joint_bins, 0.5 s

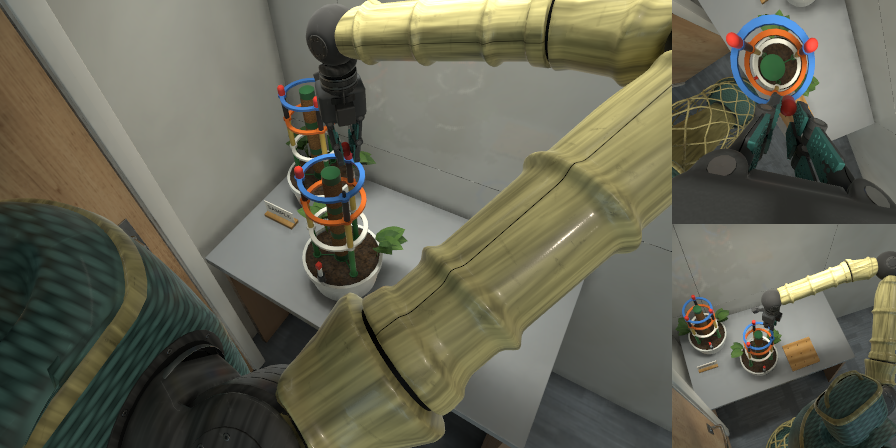R joints 121 39 66 120 -72 -75 41, 613 -84 518, 1 0 -100, 54 -84 1, 18. Torso joints 807. Base. Camera 37 -346 1051, 56 30 -77, 37 -93 -10

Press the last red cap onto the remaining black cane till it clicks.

120 131 118 149 108 142 146 1 128 128 128 128
